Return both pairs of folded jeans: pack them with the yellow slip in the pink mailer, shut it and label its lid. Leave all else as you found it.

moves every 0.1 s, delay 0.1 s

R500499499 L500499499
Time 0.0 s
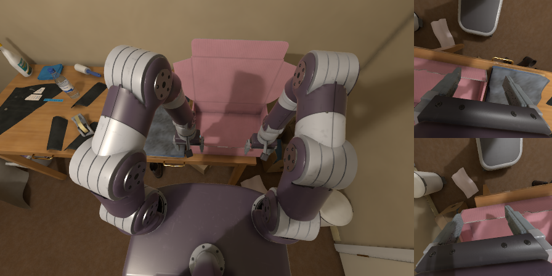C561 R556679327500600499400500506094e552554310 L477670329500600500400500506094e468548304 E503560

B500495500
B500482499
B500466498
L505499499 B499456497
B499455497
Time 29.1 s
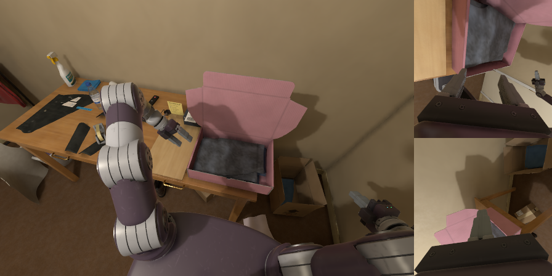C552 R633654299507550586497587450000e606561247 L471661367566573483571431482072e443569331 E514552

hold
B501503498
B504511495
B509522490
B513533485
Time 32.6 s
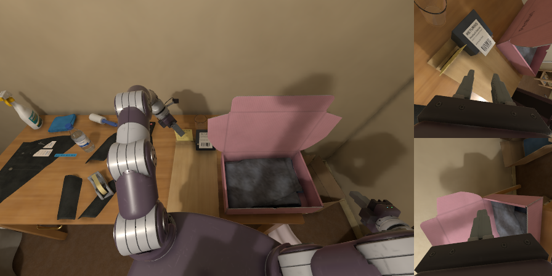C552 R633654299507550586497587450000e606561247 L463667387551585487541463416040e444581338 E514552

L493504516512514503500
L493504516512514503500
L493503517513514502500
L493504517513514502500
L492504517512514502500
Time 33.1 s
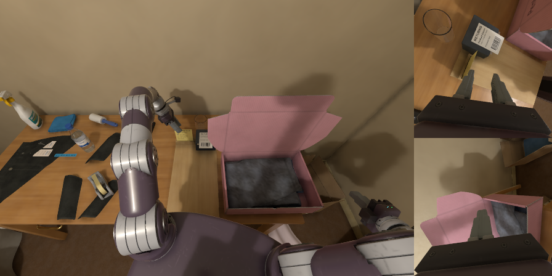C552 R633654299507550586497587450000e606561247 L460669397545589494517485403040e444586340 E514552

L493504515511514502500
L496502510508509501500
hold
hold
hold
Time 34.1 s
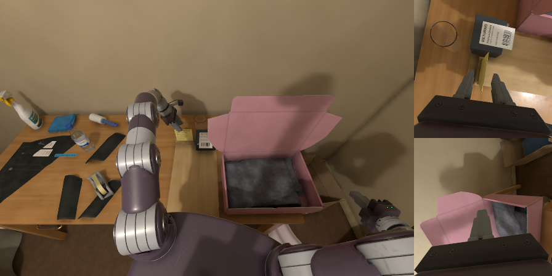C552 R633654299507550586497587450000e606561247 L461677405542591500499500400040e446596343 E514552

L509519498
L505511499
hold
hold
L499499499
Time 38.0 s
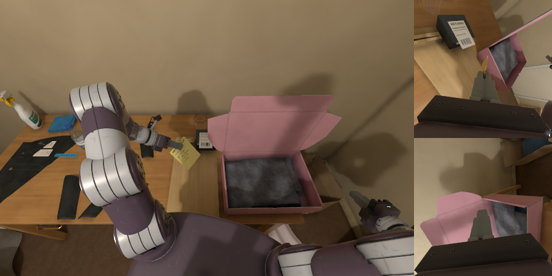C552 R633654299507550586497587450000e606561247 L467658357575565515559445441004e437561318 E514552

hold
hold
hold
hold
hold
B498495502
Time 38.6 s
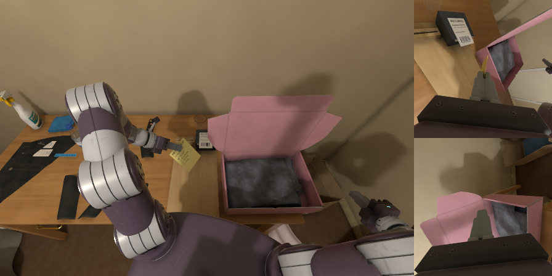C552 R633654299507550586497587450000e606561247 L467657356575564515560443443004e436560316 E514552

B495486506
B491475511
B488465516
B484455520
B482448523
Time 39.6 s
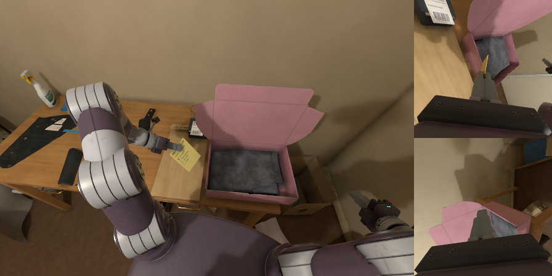C552 R633654299507550586497587450000e607561247 L467657356575564515560443443004e436560316 E514552

B480440527
B481445525
B483452521
B486460517
B489469514
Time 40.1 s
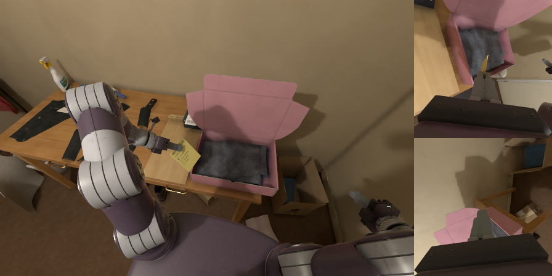C552 R633654299507550586497587450000e605561248 L466657356575564515560444443004e435560317 E514552

B493479509
L498500501 B497490504
hold
hold
hold
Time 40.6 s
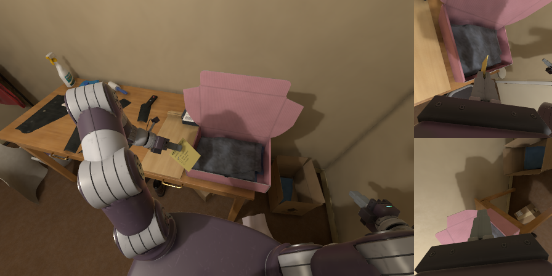C552 R633654299507550586497587450000e605560248 L466657356575564515560444443004e435560317 E514552

hold
hold
hold
hold
hold
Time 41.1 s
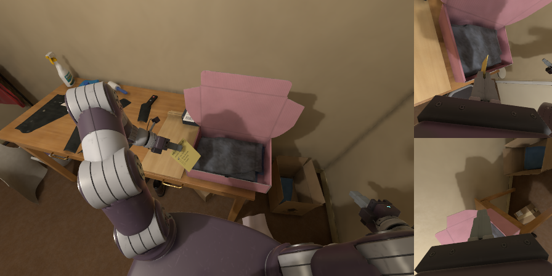C552 R633654299507550586497587450000e606561247 L467657356575564515560444443004e436560316 E514552

L517504508496496497500
L536509516492492493500
L545512520490490492500
L544511520491490491500
L544510520491490491500
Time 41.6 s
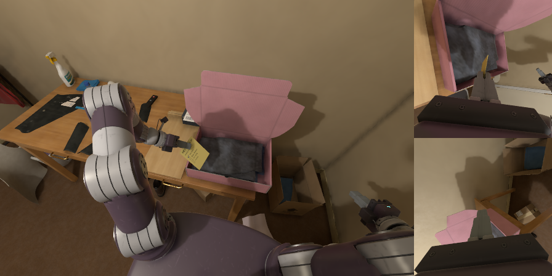C552 R633654299507550586497587450000e606561247 L479661361578560516560434455004e442564322 E514552

L543510520491490491500
L543511520491489492500
L542511519491489492500
L538513517492491493500
L533515513494493494500
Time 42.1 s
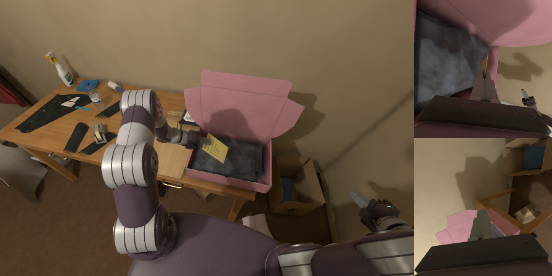C552 R633654299507550586497587450000e606561247 L502667372583552520555420478004e455575331 E514552

L525518508497495496500
L519521503499497498500
L516523501
L515524500
L514524500
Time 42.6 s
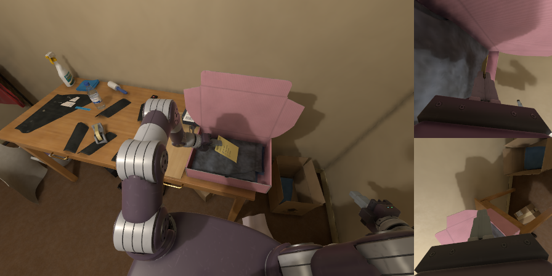C552 R633654299507550586497587450000e606560247 L516677376585548522552415487004e464586336 E514552

L512523499500500500500
L507514499
hold
hold
hold
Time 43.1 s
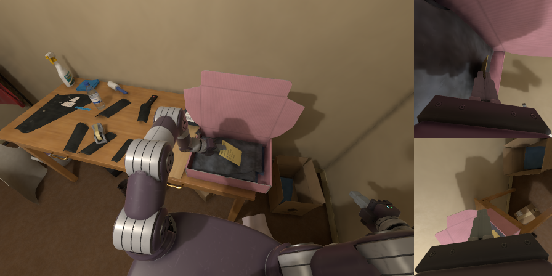C552 R633654299507550586497587450000e606560247 L521686376585548522552415487004e468594337 E514552

R488490512501498500500 L496506499500500500518
R478480525501497500500 L493513499
R473476532501496500500 L490515500
R472476531502496500500 L489513499
R473476530502496500500 L485506497
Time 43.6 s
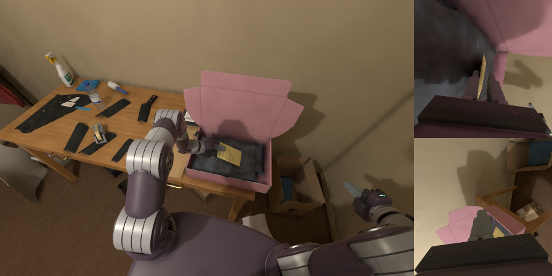C552 R627648308504549587498587451000e600555252 L519691376585548522552415487022e466598338 E514552

R474476530502496501500 L479499495
R473475530502496501500 L476493496500499499500
R473475530502496500500 L476487496499497499500
R473476531502496500500 L478473500499493498500
R473476531502495501500 L481459502498489496500
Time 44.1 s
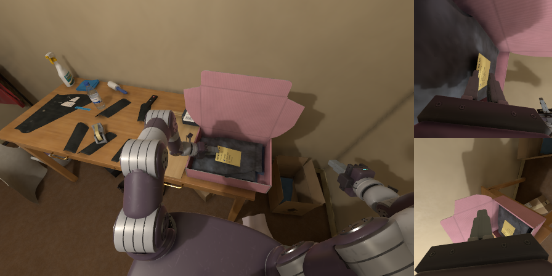C552 R614636324498547588501588453000e587547260 L509690374585548524551415489022e459597338 E514552

R474476530502495501500 L484450503497487495500
R474476529502496500500 L485447505497486495500
R474476530502496500500 L487447507497486495500
R473475531502496500500 L490448509497488495500
R474476531502496501500 L494448511497490495500
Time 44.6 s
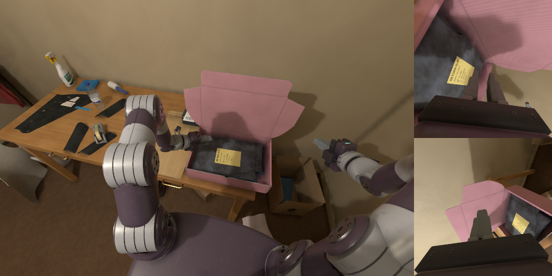C552 R601624341491544589504590456000e576542265 L500666377580543541546411504022e454576330 E514552

R474476530502496501500 L498448513498491496500
R474476530502496500500 L502447516498491497500
R474475530502496500500 L504448517498492497500
R474476530502496500500 L504448518499493497500
R474476530502496501500 L505449518499494497500
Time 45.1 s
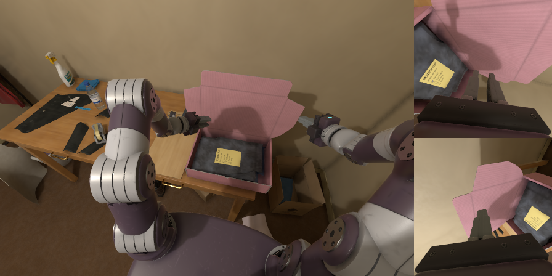C552 R588612358485542590507591459000e567539267 L499639384575540553538409516022e456557317 E514552

R474476530502496501500 L505449518499493497500
R473476530502496500500 L505448518499493497500
R474475530502496500500 L504448517499493497500
R475476530502496500500 L504449517499493498500
R477478532502496500500 L505451519499494498500
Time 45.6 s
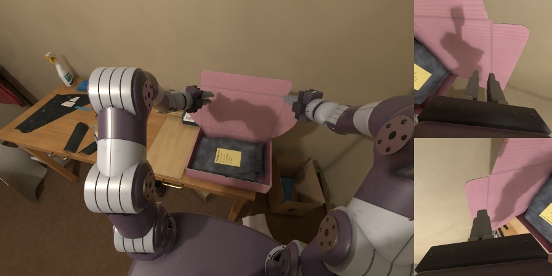C552 R575600375479540589509592462000e562538272 L502612394569538561531408522022e459545306 E514552

R481480534502497501500 L507455522499494498500
R487484538501498501500 L512465528499495498500
R492488540 L517474534
R496491543 L521483540500499499500
R498492541 L521489541
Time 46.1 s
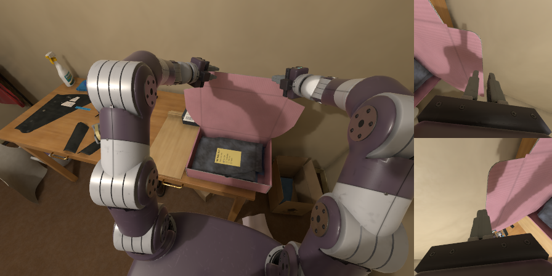C552 R567591395474538589510592463000e561543283 L507592408565538566527408527022e462542307 E514552

R500495526501500500500 L514495526
R500497508
hold
L499497496
hold
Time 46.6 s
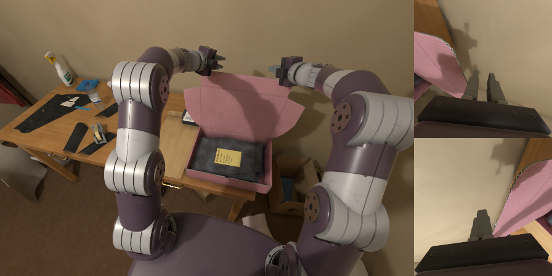C552 R566589405474538589510593464000e562548289 L513589419565538566526407527022e465547314 E514552

hold
hold
hold
hold
L500498496
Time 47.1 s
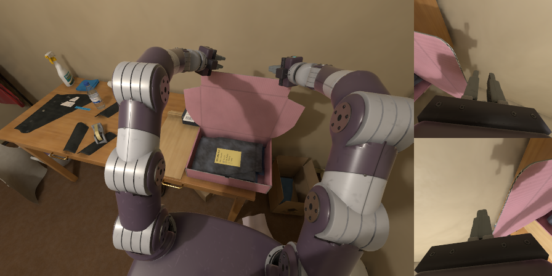C552 R566589406474537589510593464000e562548290 L513590419565538566526407527022e465548314 E514552

hold
hold
hold
R502508499 L500509499501500500478
R504517500 L500518499
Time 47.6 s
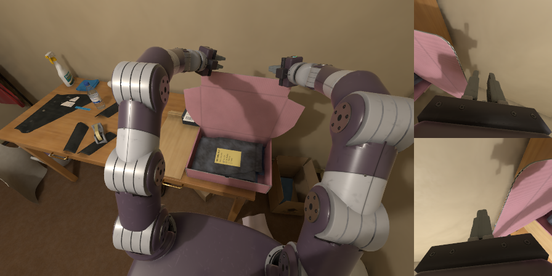C552 R566589406474537589510593464000e562548290 L513589419565538566526407527022e465548314 E514552

R506522500 L500523499
R506521498 L500521496
R503516488 L497516485
R498511477 L494512473
R496513469 L492513465498500501500
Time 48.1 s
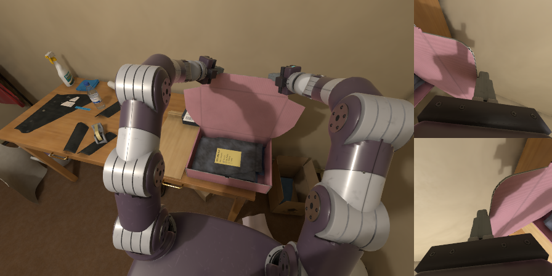C552 R568598404474536589510593465000e564550291 L513598417565536567525407525000e466549315 E514552

R496514468 L492515465
R496515468 L492516466
R496517469 L492518467
R496521470 L493524470
R497527474498501499500 L494530474
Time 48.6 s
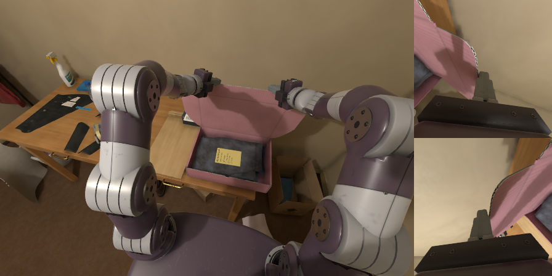C552 R564600388474535590510593466000e562543282 L509600400565534568523406525000e464543305 E514552

R499534481 L496537482
R499536489 L498539490
R499537493 L499540495
R499536496 L500540497499500502500
R500536500 L501538501
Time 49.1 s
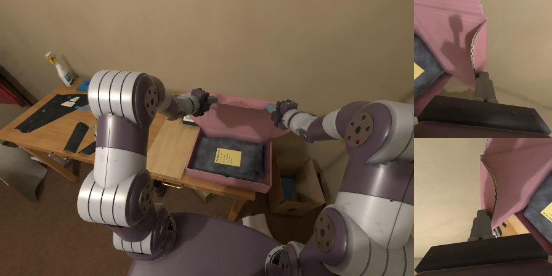C552 R562616378474537589510593465000e561545281 L506616390565536567525407526000e462545303 E514552

R503535503 L500536506
R510529502 L492527507
R519521497499501500500 L480517505500498500500
R530511488499503500500 L467506502500497500500
R539503482 L460501500
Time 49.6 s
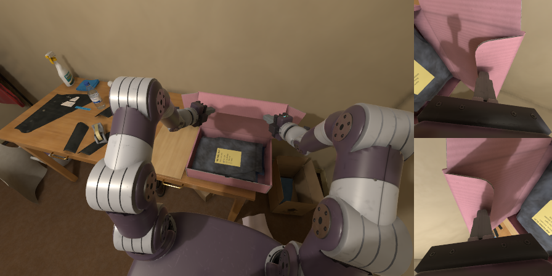C552 R566631377474537589510593465000e566553289 L503632392564537567526407527000e462554312 E514552

R545502487500503500500 L457502508500498500500
R548507497500503500500 L457507519500497500500
R550512507 L457513528
R551514511500502500500 L458515532500498500500
R552515512500503500500 L459515533500497500500
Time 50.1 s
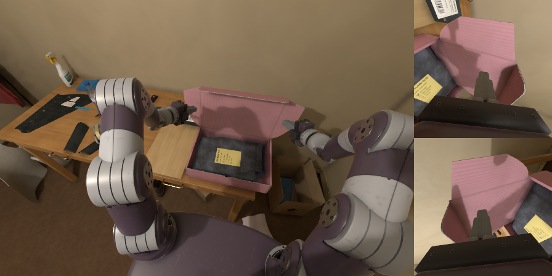C552 R589636374478537590509593464000e579558289 L481635400562537569525407528000e451558319 E514552

R552514511 L459514532
R548512512500502499500 L463513532501497500500
R542511515500503499500 L470511532
R529507522 L484507532
R515502528 L498503532
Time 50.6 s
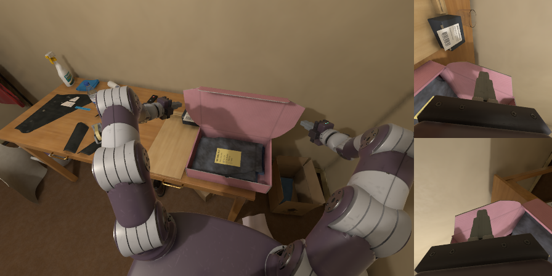C552 R614643380481538591508593463000e593572292 L461643417560537571523407529000e440572329 E514552

R507499532 L508500532
R503498531 L512498529
R501498520 L508498518
hold
L501497499
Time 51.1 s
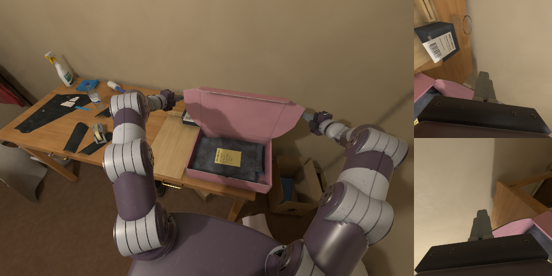C552 R619645394482538591508592463000e594581298 L463645432559538571524407529000e441581336 E514552

L501497498500499500500
hold
hold
hold
hold
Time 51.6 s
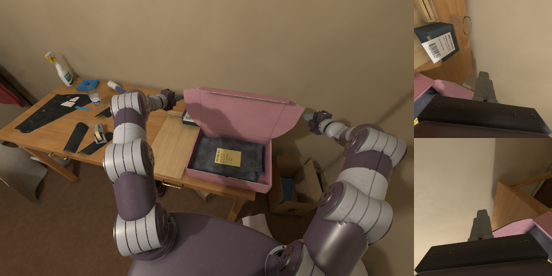C552 R619644395482538591508593463000e594581299 L464644432558538572523407529000e442581336 E514552

R491498496 L507499494
R484499492 L514499488
R483500486500502500500 L512500482500499500500
R485500481500503500500 L506501477500497500500
R487501476500506500500 L501502473500494500500
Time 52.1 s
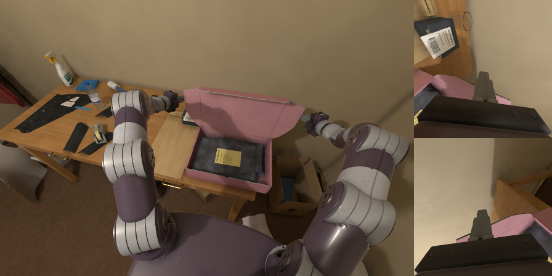C552 R614644392484538591507593463000e591577298 L467644428558537573523407529000e444578334 E514552

R486502474500508501500 L503503470500492500500
R483503476500511501500e492491495 L506504471500489500500e512482488
R483504480500513500500 L508505474499487500500
R478506488499512500500 L515507480499489500500
R473508496499507500500 L524508484499494500500
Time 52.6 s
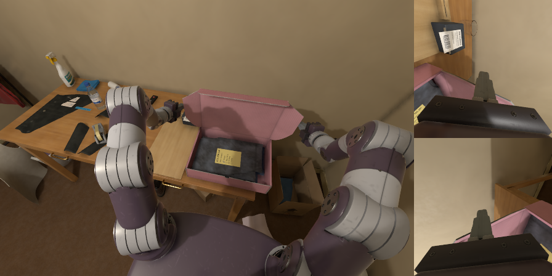C552 R609646380501536593500593464000e585569294 L467646415543536583517407532000e448569327 E514552

R469507503499500500500 L529506489499501500500
R470503507499494500500 L530503493499506500500
R475498506500488500500 L524499495500512500500
R480495503501484500500 L518495494500516500500
R484493500501482501500 L514493493500518500500
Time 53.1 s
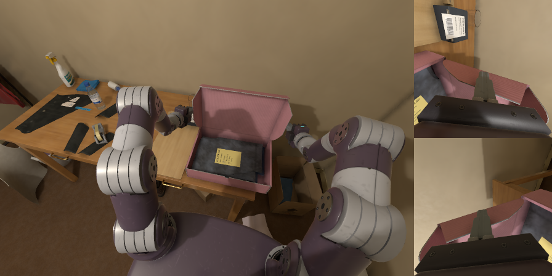C552 R595648381499538593501593462000e578567295 L479648409545537581518407533000e455568325 E514552

R486493498500482501500 L512493493500517500500
R491496498500488500500 L507496494500511500500
R494499499
L502499499
hold
